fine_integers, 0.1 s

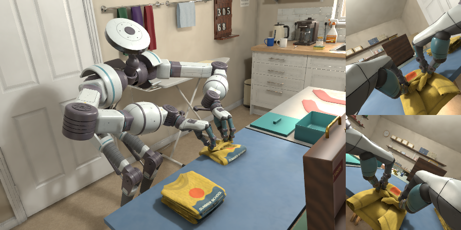R 715 -100 856, 51 9 -86, 86 1 51, 0, tips 21 47 154, 31 62 155, 6 62 153. L 747 -1 852, 41 -33 -85, -74 43 -52, 0, tips 21 -46 154, 31 -63 155, 7 -63 153. Base. Camera 1228 -1060 1485, -55 73 -39, 81 58 -7
71543,-10046,85562,19136,19836,6230,0,2123,4697,15358,3100,6185,15475,611,6225,15330,74749,-107,85228,-13889,24817,-7509,0,2141,-4626,15368,3126,-6288,15505,651,-6335,15290,0,0,0

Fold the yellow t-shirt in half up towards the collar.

71428,-10112,84967,19111,19794,6288,32,2539,7835,14030,2812,4073,14496,665,5516,14932,74663,-88,84709,-13839,24843,-7556,0,2498,-7701,14110,2809,-4088,14532,675,-5771,14982,-10,-4,0
